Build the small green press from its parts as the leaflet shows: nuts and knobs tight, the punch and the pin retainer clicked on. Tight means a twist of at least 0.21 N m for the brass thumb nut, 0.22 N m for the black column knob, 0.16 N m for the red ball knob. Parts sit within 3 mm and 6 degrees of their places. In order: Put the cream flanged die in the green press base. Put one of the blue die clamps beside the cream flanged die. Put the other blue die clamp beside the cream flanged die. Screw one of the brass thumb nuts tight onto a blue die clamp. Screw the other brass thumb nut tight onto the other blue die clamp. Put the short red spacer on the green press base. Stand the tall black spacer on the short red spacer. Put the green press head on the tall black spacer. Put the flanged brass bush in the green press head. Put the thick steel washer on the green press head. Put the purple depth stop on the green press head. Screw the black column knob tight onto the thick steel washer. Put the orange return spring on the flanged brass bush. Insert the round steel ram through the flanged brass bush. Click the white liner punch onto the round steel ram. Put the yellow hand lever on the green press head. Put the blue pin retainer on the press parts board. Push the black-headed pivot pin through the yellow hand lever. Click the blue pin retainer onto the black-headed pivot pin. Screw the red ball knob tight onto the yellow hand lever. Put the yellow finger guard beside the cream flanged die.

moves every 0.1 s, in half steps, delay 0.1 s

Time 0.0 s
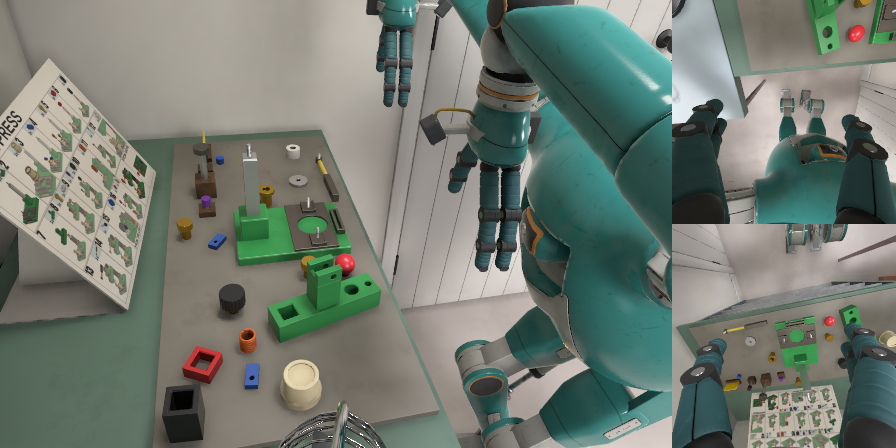C537 R526573448500600500509500400126t500425646i512574647m488574647e561541510 L545584370499600501491499600126t500575645i512426647m488426647e566544299

hold
B502498506
B507493520
B512488534
B513486538
B509490527
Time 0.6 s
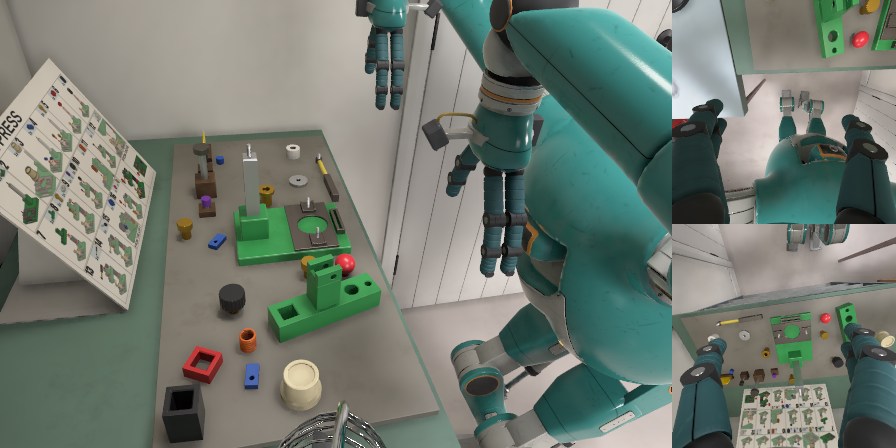C537 R520573444500600500516500401126t500425646i512574647m488574647e553541508 L545584367499600501484499599126t500575645i512426647m488426647e570544299

hold
hold
hold
hold
hold
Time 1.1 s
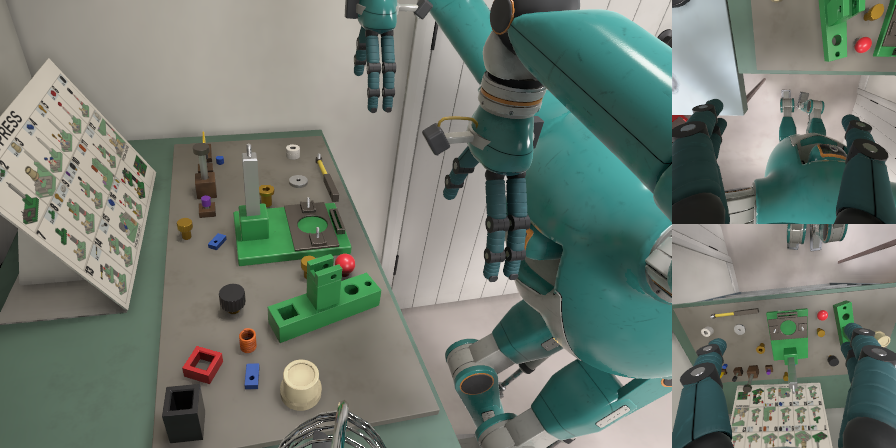C537 R518573442500600500519500402126t500425646i512574647m488574647e546541507 L545584366499600501481499598126t500575645i512426647m488426647e573544298

hold
hold
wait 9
Rt500503500i500497500m500497500
Rt500512500i500489500m500489500
Ri500488500m500488500
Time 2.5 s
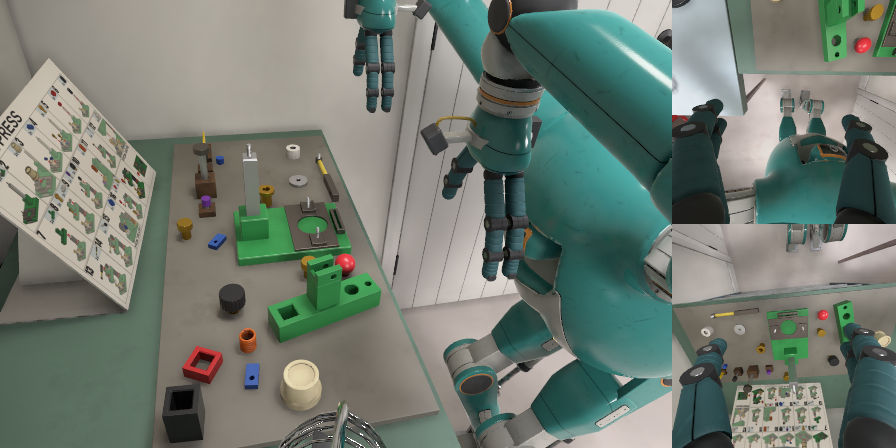C537 R518573442500600500519500402126t500427646i512572647m488572647e546541507 L545584366499600501481499598126t500575645i512426647m488426647e573544298

Rt500510499i500489499m500489499
Rt500507499i500490499m500490499
Rt500506500i500489500m500489500
Rt500506500i500488500m500488500
Rt500506500i500487500m500487500
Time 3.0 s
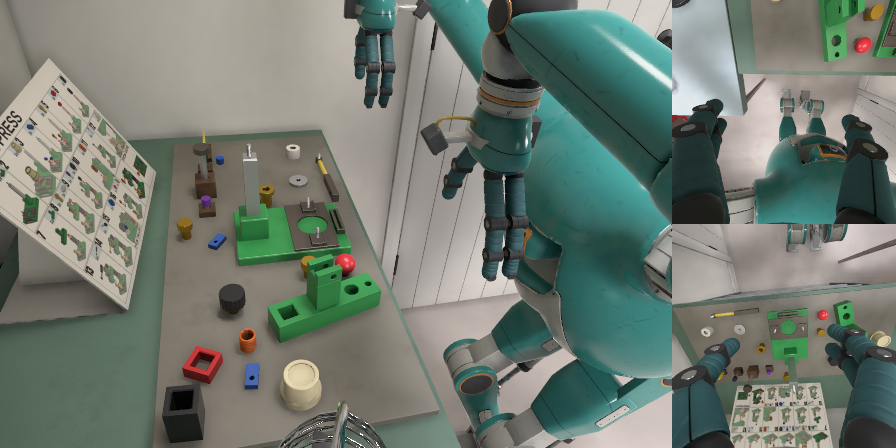C537 R518573442500600500519500402095t500442646i512553647m488553647e546541507 L545584366499600501481499598126t500575645i512426647m488426647e573544298

Rt500507500i500488500m500488500
Rt500508500i500488500m500488500
Rt500509500i500489500m500489500
Rt500509500i500495500m500495500
Rt500509500i500496500m500496500
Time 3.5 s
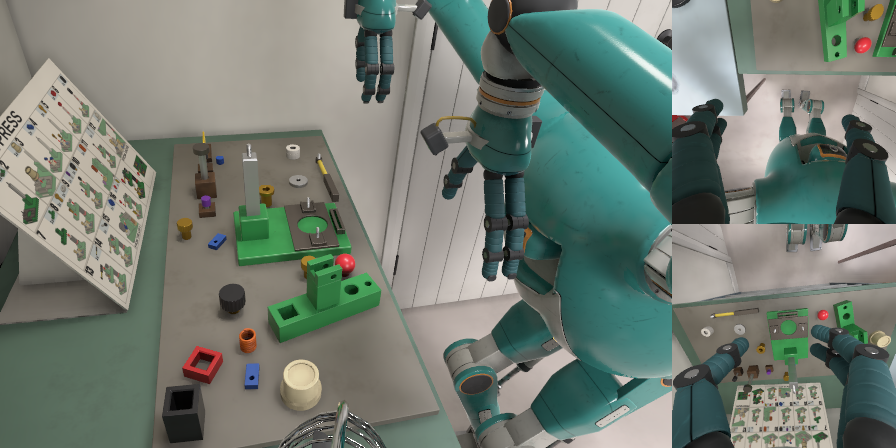C537 R518573442500600500519500402066t500453646i512536647m488536647e546541507 L545584366499600501481499598126t500575645i512426647m488426647e573544298

Rt500509500
Rt500502500i500498500m500498500
Rt500511498i500489498m500489498
Rt500505500i500499500m500499500
Rt500511499i500493499m500493499
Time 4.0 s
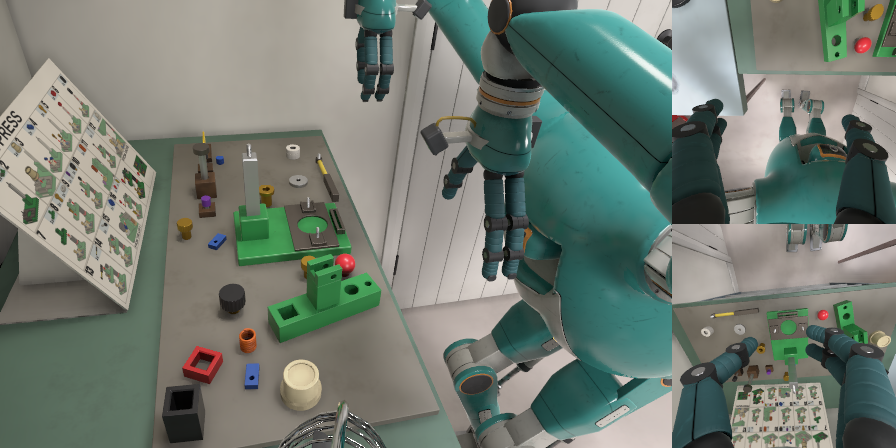C537 R518573442500600500519500402048t500464645i512530646m488530646e546541507 L545584366499600501481499598126t500575645i512426647m488426647e573544298

Rt500500501i500504501m500504501
hold
hold
hold
hold
R500500498498496500500i500501500m500501500
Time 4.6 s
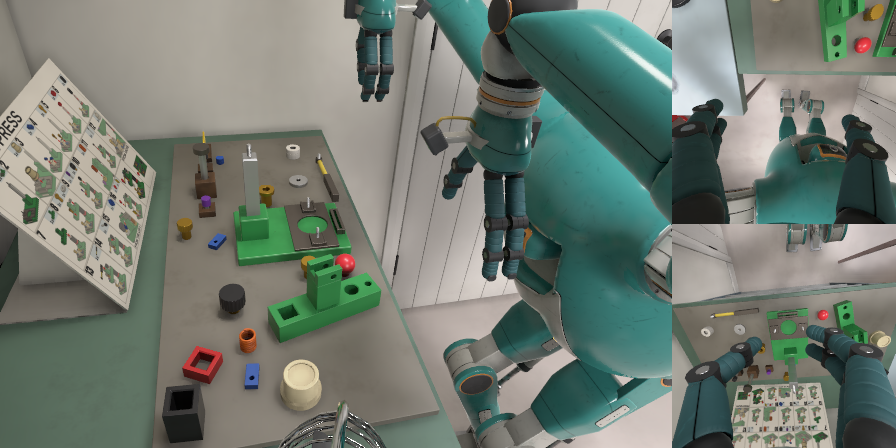C537 R518573442500600500519500402049t500466646i512532647m488532647e546541507 L545584366499600501481499598126t500575645i512426647m488426647e573544298

R502502496494492500500e508496506
R502502496492490502500
R502502494492490502500e517492511
R502502494490486503500e521490511
R504502492486484503500e523492515
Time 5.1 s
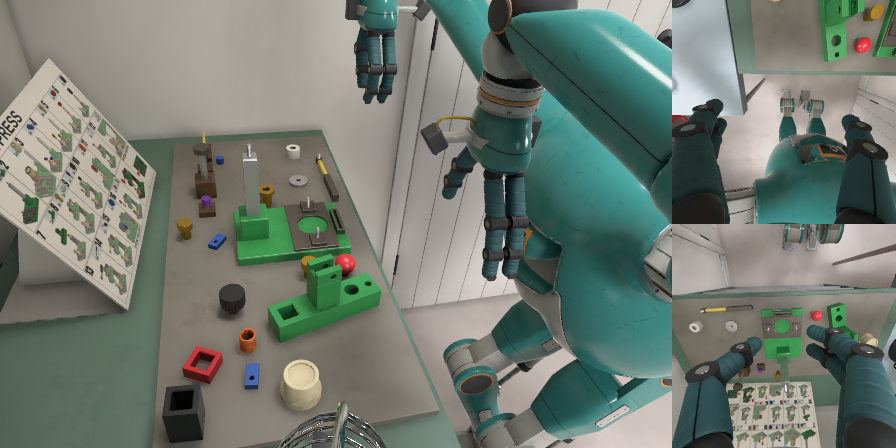C537 R518574441499600494527495404050t500466646i512533647m488533647e548540508 L545584366499600501481499598126t500575645i512426647m488426647e573544298

R502504492484482505500e523494519
R501504490482480505500e525494521
R499502490478478507500e527494523
R499500488476478509500e529498526
R499498488474476509500e532500528
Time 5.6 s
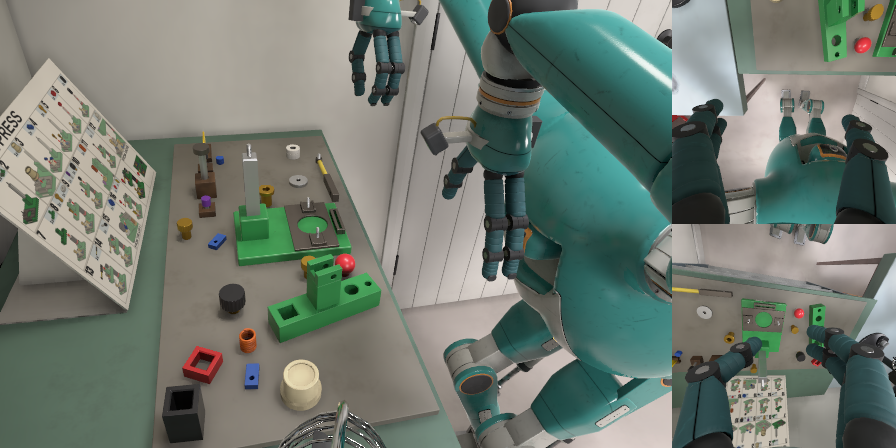C537 R518574438497597477545481413050t500466646i512533647m488533647e554538513 L545584366499600501481499598126t500575645i512426647m488426647e573544298

R497498488471476512500e532502528
R493496486469476516500e534506532
R491492486467478518500e532510532
R489488489465478520500e530514532
R487486489463480522500e528516535
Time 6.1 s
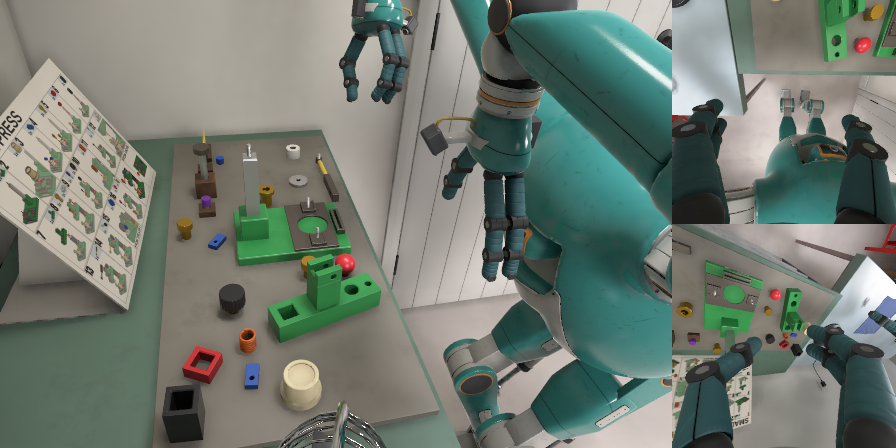C537 R516573434492586450565466432050t500466646i512533647m488533647e563539521 L545584366499600501481499598126t500575645i512426647m488426647e573544298

R485484489461482524500e526520535
R481480489461484528500e524524533
R477478491462488530500e520528533
R478476493464492530500e516528531
R476476497464494530500e514530529
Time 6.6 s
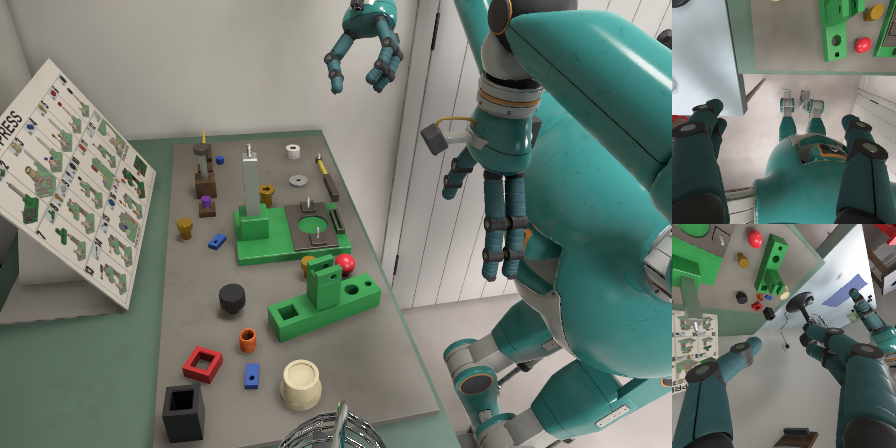C537 R511567430483560422582465456050t500466646i512533647m488533647e569544530 L545584366499600501481499598126t500575645i512426647m488426647e573544298

R474478499466498532500e510532528
R472480500468502532500e505532524
R472482502472504530500e501532522
R470486504475508527500e497532518
R470490504477510525500e495530516
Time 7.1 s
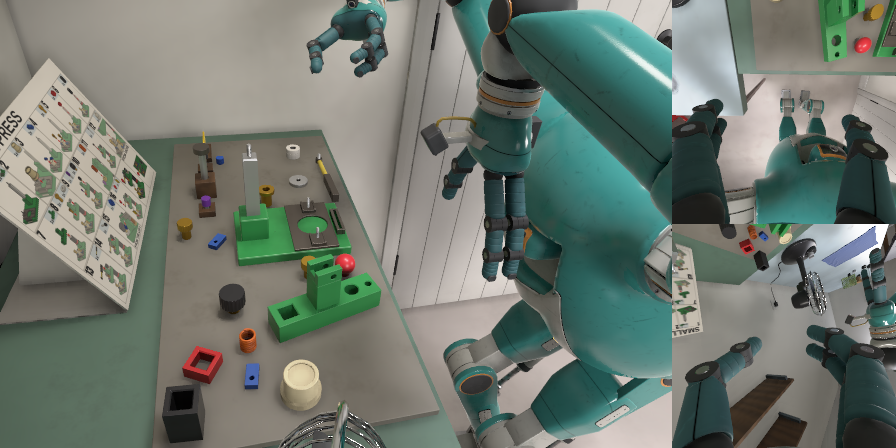C537 R504560430471528409591477464050t500466646i512533647m488533647e571553537 L545584366499600501481499598126t500575645i512426647m488426647e573544298

R472494504479512523500e493528514
R472500504485514521500
R474504503489514519500
R478508503491514517500
R480510501493514514500
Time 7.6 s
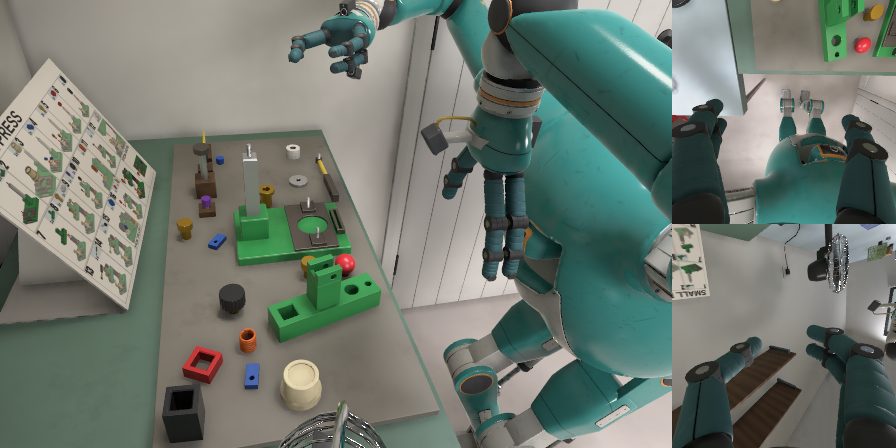C537 R496559431457507410589489456050t500466646i512533647m488533647e569560541 L545584366499600501481499598126t500575645i512426647m488426647e573544298

R482512501497512512500
R484514501499512510500
R486514501500512508500
R490514499500510506500
R492512500502508504500
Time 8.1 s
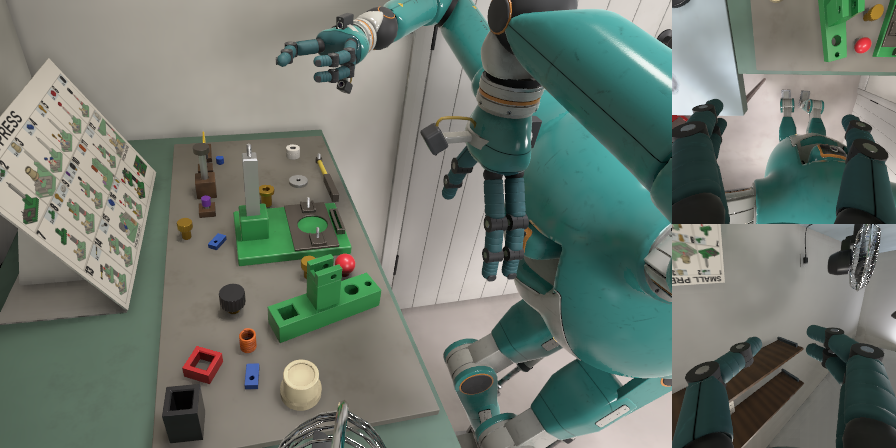C537 R491563431446500416584497446050t500466646i512533647m488533647e566564542 L545584366499600501481499598126t500575645i512426647m488426647e573544298

R494510500502506504500
R496508500
R498504498e494508502
R498502500500502500500e496508502
R500500500
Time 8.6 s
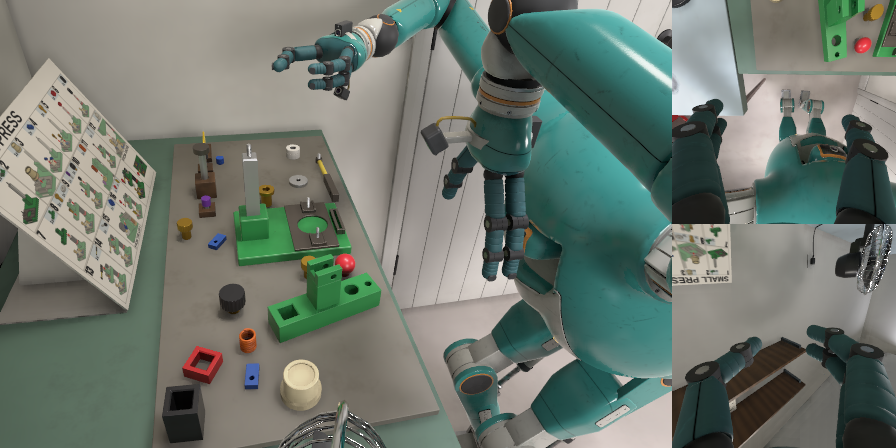C537 R490565431443500418582499443050t500466646i512533647m488533647e565565542 L545584366499600501481499598126t500575645i512426647m488426647e573544298

hold
hold
hold
R492498502500502500500
R476492509496506500500
R457484518494514500500
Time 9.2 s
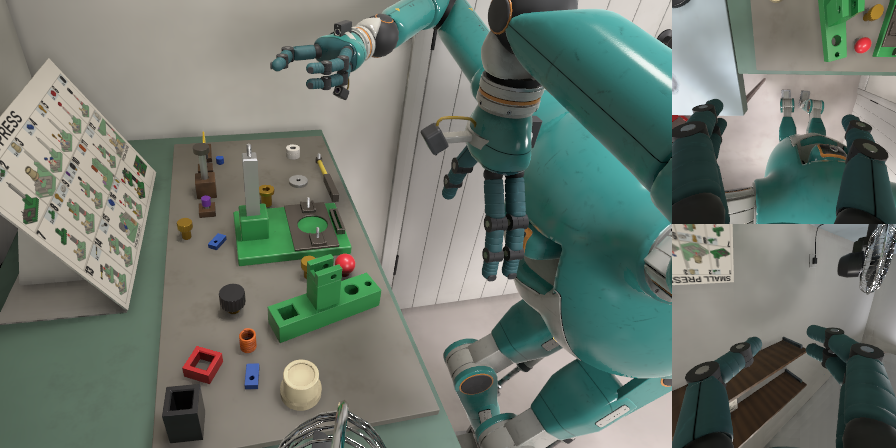C537 R489564432442500419581499442050t500466646i512533647m488533647e564566542 L545584366499600501481499598126t500575645i512426647m488426647e573544298

R435478528492522500500
R414478537490528499500
R398482546490534495500
R385492554491540490500e451514483
R377506559495544484500e445512477
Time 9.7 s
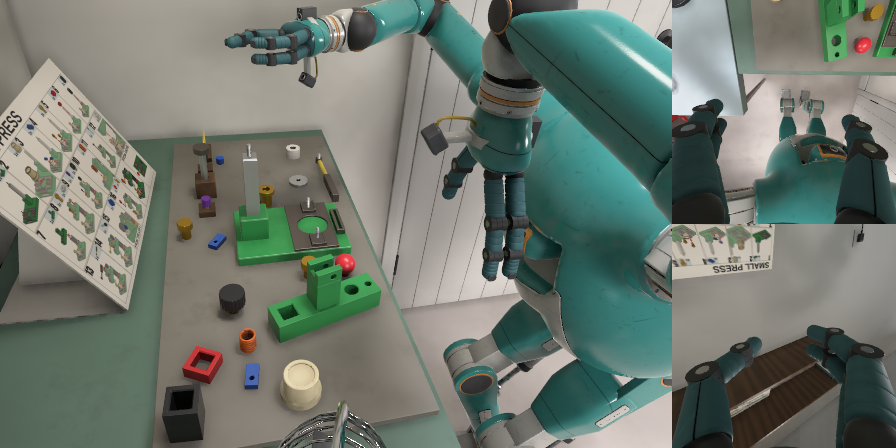C537 R467559442424496435565491424050t500466646i512533647m488533647e557569540 L545584366499600501481499598126t500575645i512426647m488426647e573544298

R375520559503546478500e438506467
R381544557510546467500
R394560548516544459500
R412576537523538453500e431488442
R435582526531530446500
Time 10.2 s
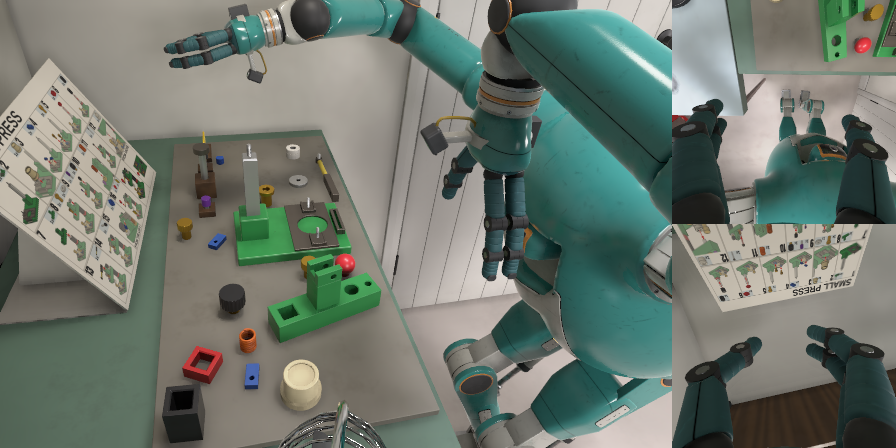C537 R435570457407523470527486405050t500466646i512533647m488533647e540571530 L545584366499600500481499598126t500575645i512426647m488426647e573544298

R461578522535524440500
R484574529535518438500e448478433
R498560544531514440500e465470442
R509548560527512442500e473476451
R520538565521510445500e478486459
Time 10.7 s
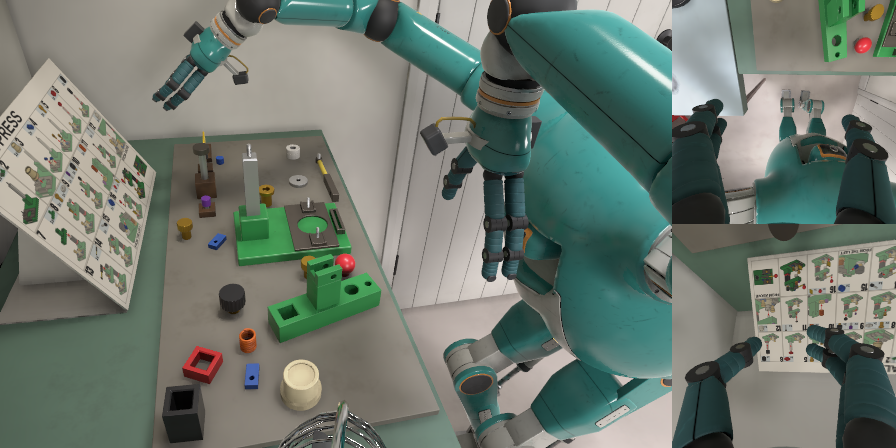C537 R429591466431572500508507401050t500466646i512533647m488533647e526565514 L544584366499600500481499598126t500575645i512426647m488426647e573544298

R527532561515506447500e480490463
R535522552509502449500e486486467
R538512542503498454500e486486469
R540502534500496458500e490490472
R540500528496494462500e489492475
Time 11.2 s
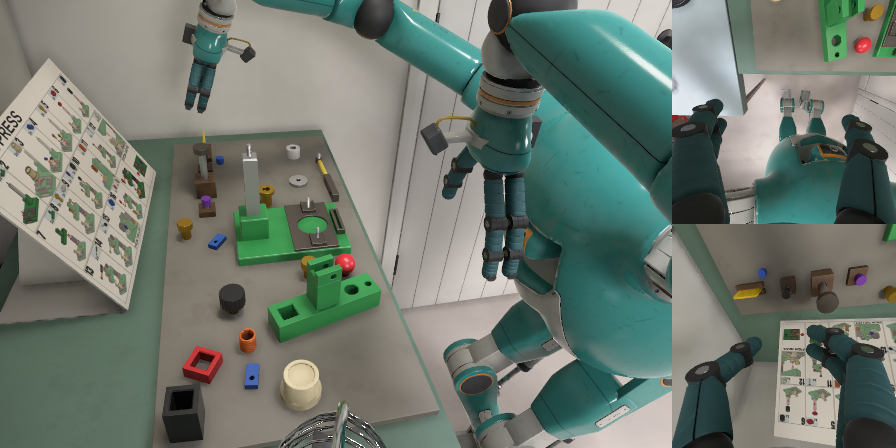C537 R438597481471595509512513402050t500466646i512533647m488533647e522562505 L545584366499600501481499598126t500575645i512426647m488426647e573544298

R537496520494494468500e493494480
R533494516492494472500e493494480
R527492513493494478500
R521492509493494484500
R516494505495494488500
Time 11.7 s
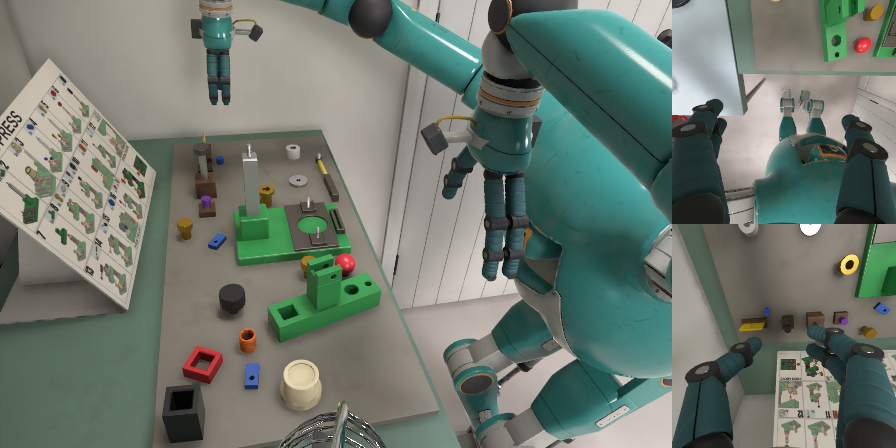C537 R447596485495600502520503402050t500466646i512533647m488533647e520560500 L545584366499600501481499598126t500575645i512426647m488426647e573544298

R510496501498496492500
R504498500
hold
hold
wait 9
L491500521512500503500t500494500i500506500m500506500
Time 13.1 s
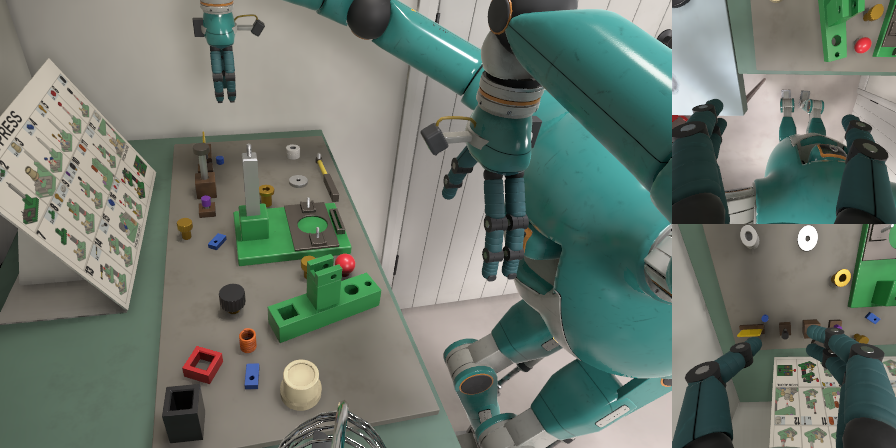C537 R449595486500600500522500403050t500466646i512533647m488533647e519560498 L545584366499600501481499598126t500575645i512426647m488426647e573544298

L480498545526500507500t500488500i500512500m500512500
L464492576542500508500t500488500i500512500m500512500
L452482605559502509500t500490500i500511500m500511500
L445464623573500508500t500493500i500511500m500511500e476524501
L443444625579496508500t500495500i500511500m500511500e476526501
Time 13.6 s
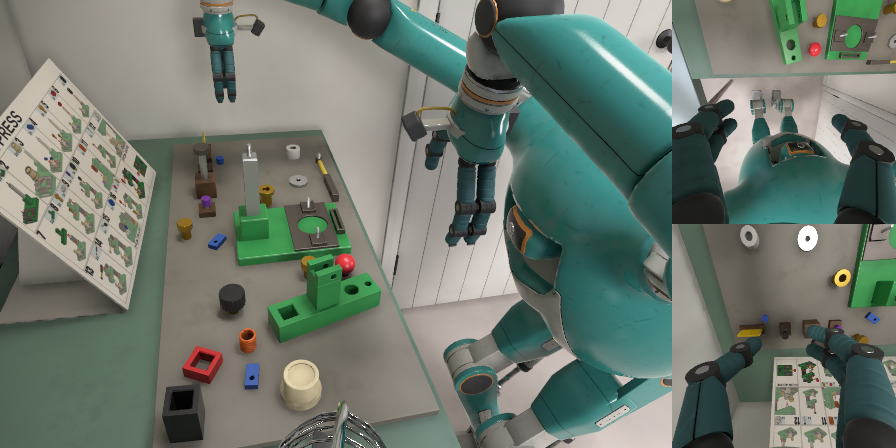C537 R449595486500600500522500403050t500466646i512533647m488533647e519560498 L537582383494595530482470594106t500562646i512439647m488439647e569547298

L440424615582492506500t500495500i500511500m500511500e476530499
L438408604582488504500t500494500i500510500m500510500
L430396582582482502500t500492500i500504500m500504500
L423390560580478500500t500492500i500504500m500504500
L414388535578472496500t500491500
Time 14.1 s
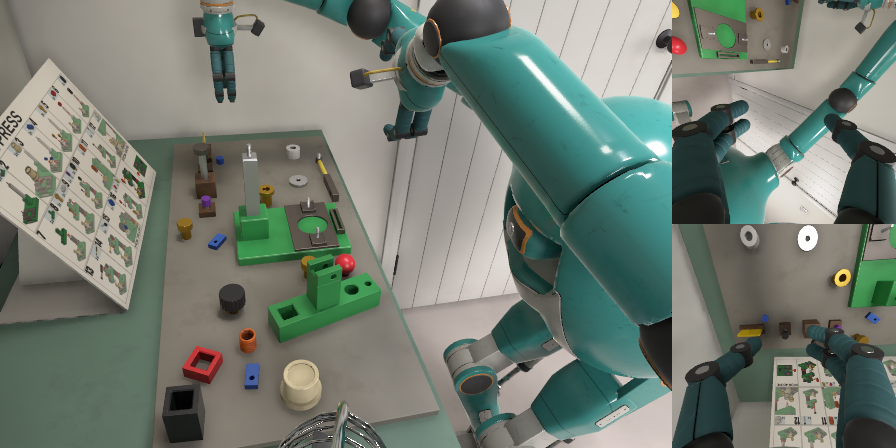C537 R449595486500600500522500403050t500466646i512533647m488533647e519560498 L521560413485552584479415549082t500553646i512454647m488454647e562554300

L404390511576466490500t500496500i500507500m500507500
L395400486573460486500t500501500i500502500m500502500
L388414464569454482500t500499500
L389436446561454479500t500491499i500506499m500506499
L390454432557454475500t500498500i500499500m500499500e539424516
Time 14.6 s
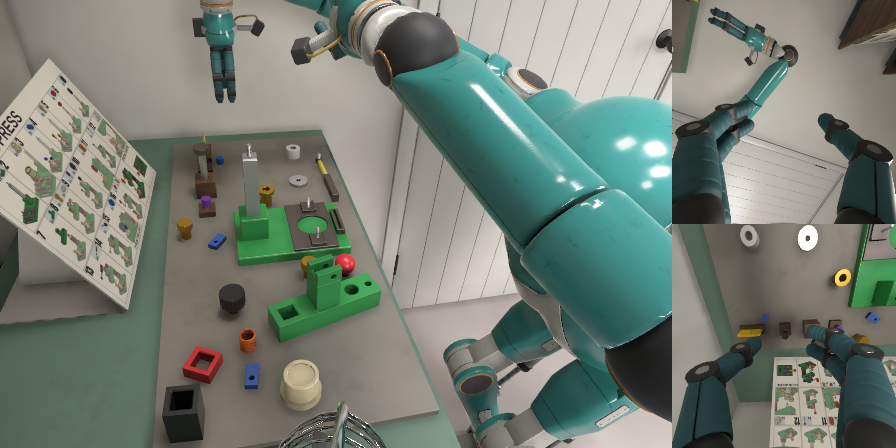C537 R449595486500600500522500403050t500466646i512533647m488533647e519560498 L494532414457494590467408478072t500548646i512458647m488458647e560556301

L385480414552450469500t500499500i500498500m500498500e535426524
L380504396548444463500e532430530
L390536388544442458500e522444531
L401562383540442454500e505470524
L418592384535444448500e490500509
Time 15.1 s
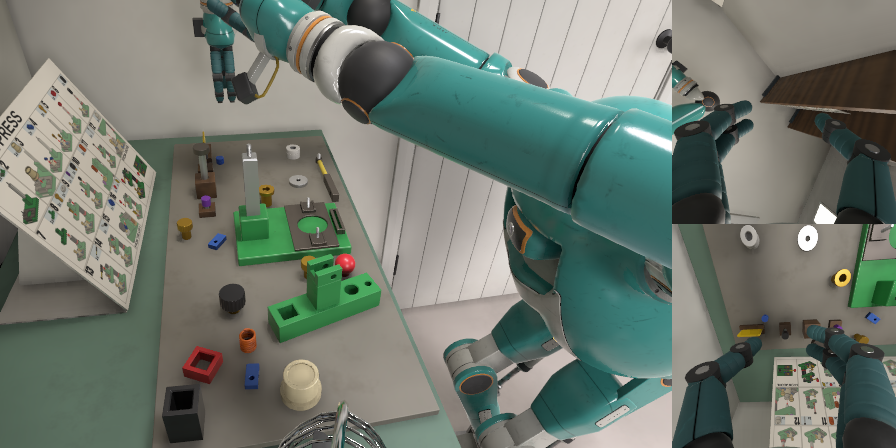C537 R449595486500600500522500403050t500466646i512533647m488533647e519560498 L464528389418478553468441426070t500544646i512457647m488457647e567540306

R500500500 L434618389531446442500e480524497
L456640398525450437500e475538489
L477656409522454435500e480528495
L504664422520458431500
L524666435518462429500
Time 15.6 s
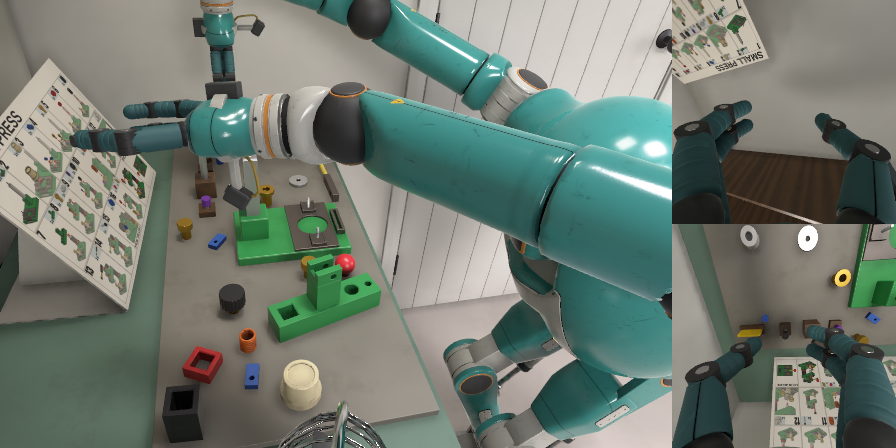C537 R449595486500600500522500403050t500466646i512533647m488533647e519560498 L448561360402519508488477403070t500544646i512457647m488457647e562545306

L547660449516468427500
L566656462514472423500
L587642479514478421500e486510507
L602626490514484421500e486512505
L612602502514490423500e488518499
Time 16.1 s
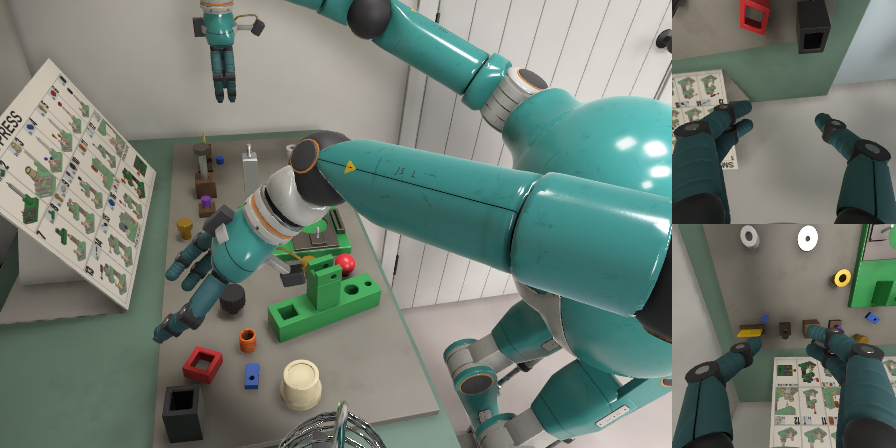C537 R449595486500600500522500403050t500466646i512533647m488533647e519560498 L463605346436576490507493401070t500544646i512457647m488457647e559548306

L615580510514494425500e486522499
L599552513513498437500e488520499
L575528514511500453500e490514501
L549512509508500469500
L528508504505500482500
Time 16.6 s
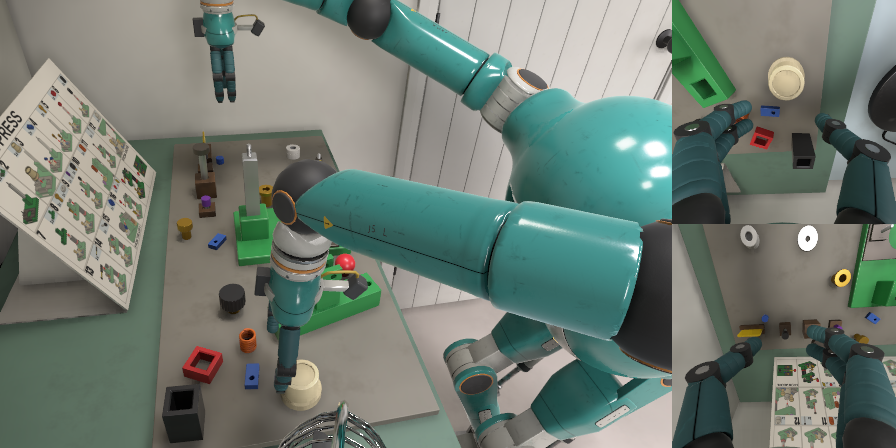C537 R449595486500600500522500403050t500466646i512533647m488533647e519560498 L491624349490600498510499400070t500544646i512457647m488457647e557552306

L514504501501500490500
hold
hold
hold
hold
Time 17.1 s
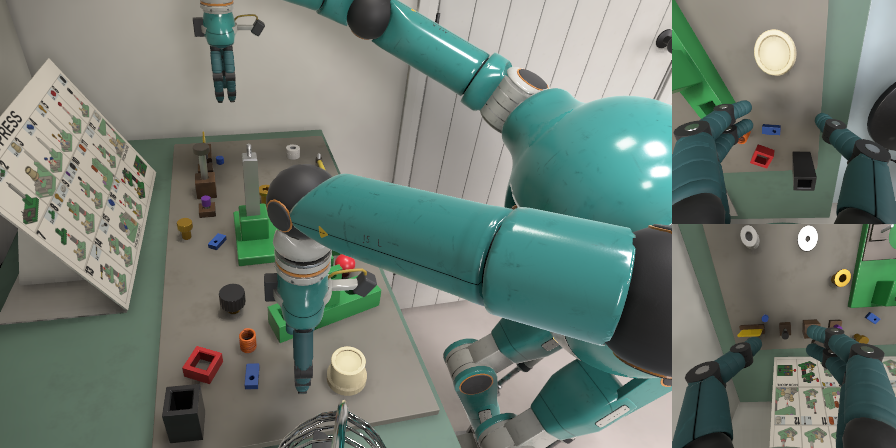C537 R449595486500600500522500403050t500466646i512533647m488533647e519560498 L496625349499600500510501400070t500544646i512457647m488457647e556553306

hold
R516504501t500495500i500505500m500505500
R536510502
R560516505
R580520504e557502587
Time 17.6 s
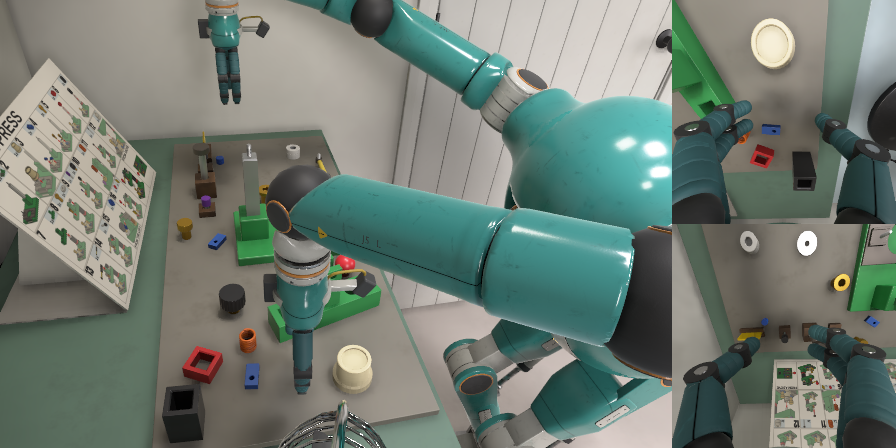C537 R453596486500600500522501403056t500463646i512536647m488536647e522560504 L496625349499600501510501400070t500544646i512457647m488457647e556553306

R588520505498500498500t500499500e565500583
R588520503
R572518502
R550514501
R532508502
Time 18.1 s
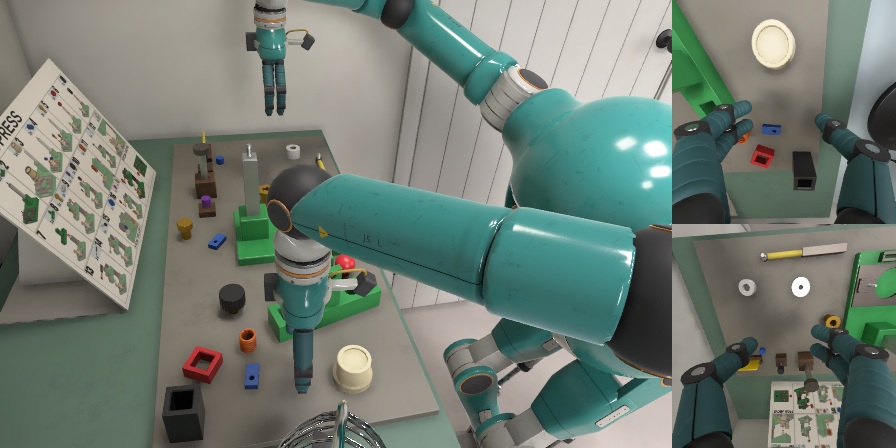C537 R474601487499600500522500403059t500461646i512538647m488538647e537561524 L496625349499600501510501400070t500544646i512457647m488457647e556553306

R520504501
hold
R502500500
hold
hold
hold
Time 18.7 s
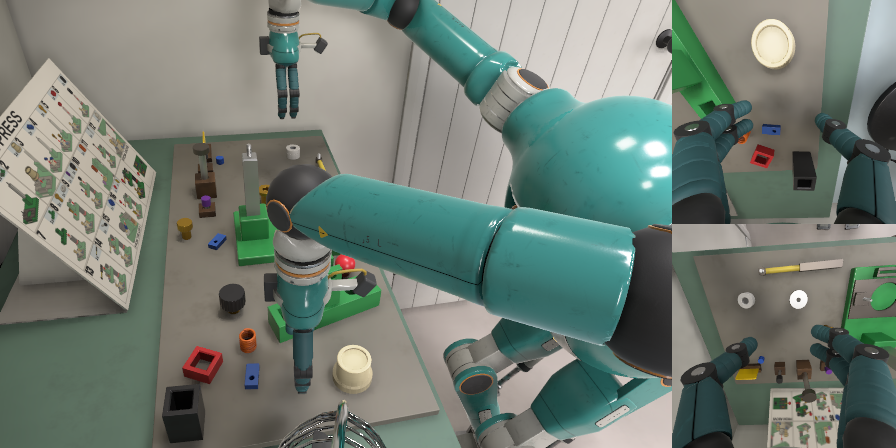C537 R479603487500600500522500403059t500461646i512538647m488538647e540562527 L496625349499600500510501400070t500544646i512457647m488457647e556553306

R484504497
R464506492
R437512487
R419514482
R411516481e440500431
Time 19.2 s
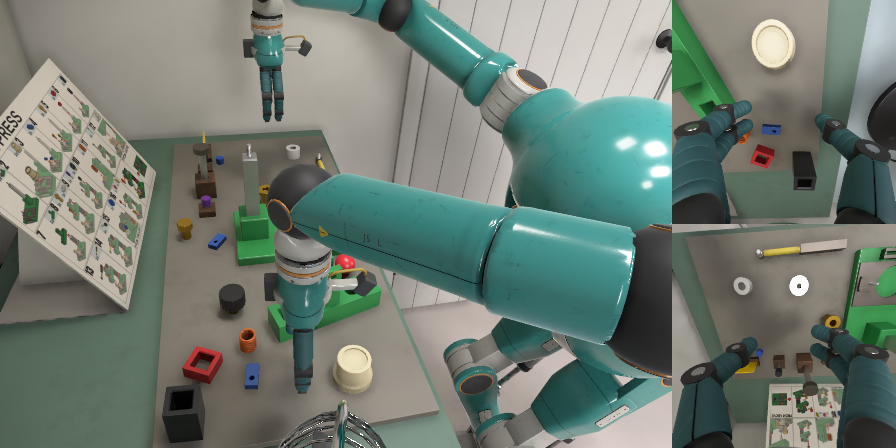C537 R470604485501600500522499403059t500461646i512538647m488538647e534562522 L496625349499600500510500400070t500544646i512457647m488457647e556553306

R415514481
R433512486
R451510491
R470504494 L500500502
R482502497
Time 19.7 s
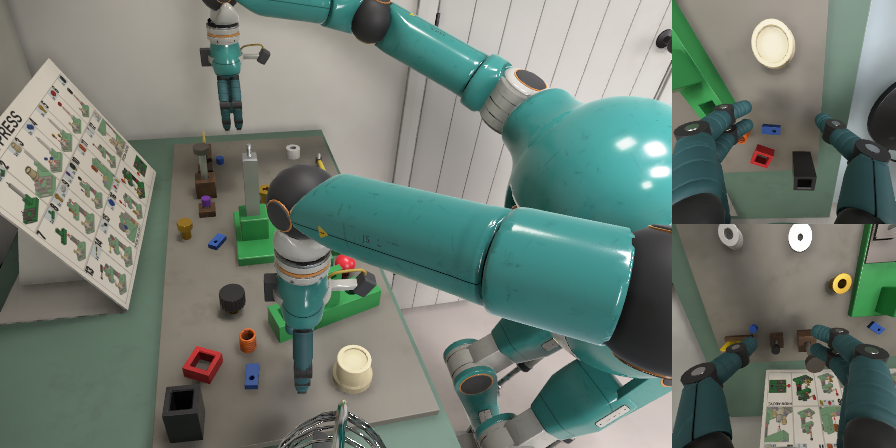C537 R452607481501600499522499403059t500461646i512538647m488538647e521564505 L496625349499600500510500400070t500544646i512457647m488457647e556553306

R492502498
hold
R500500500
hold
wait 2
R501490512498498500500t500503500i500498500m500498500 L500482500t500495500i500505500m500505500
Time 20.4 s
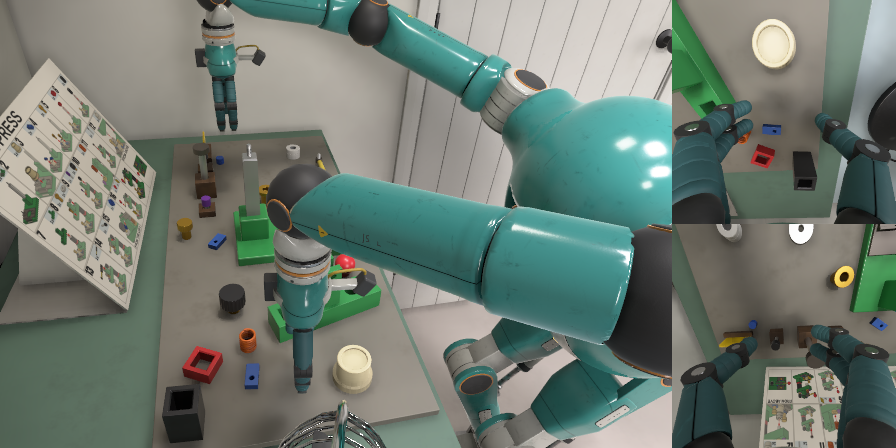C537 R450608481500600500522500403059t500461646i512538647m488538647e520564503 L496625350499600500510501400070t500544646i512457647m488457647e556553306

R503480526498494500500t500511498i500492499m500492499 L500464504498500500500
R508468540500490500500t500503500i500498500m500498500 L508450528496498500500t500500499i500500499m500500499
R509462548500488500500t500512498i500490499m500490499 L513446555498494498500t500493499i500506500m500506500e496466534
R507466546500488500500t500497501i500501501m500501501 L518446579498490498500t500499500i500501500m500501500
R506476536500490500500i500501500m500501500 L523450593500488500500t500493500i500506500m500506500
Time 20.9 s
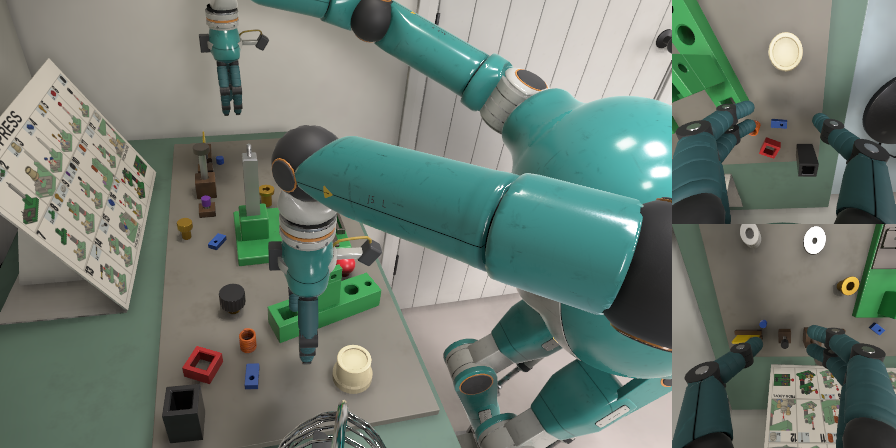C537 R451602488500600499529499404048t500468645i512533646m488533646e521563505 L497616355499600499512499401063t500540645i512460646m488460646e556549310

R503484522 L523456593500490500500t500501500i500499500m500499500
R503488512500498500500i500502500m500502500 L520460581500490498500i500499500m500499500e482486543
L515470563502492498500t500503500e486494533
R500500502 L510480543502494500500
L508488528
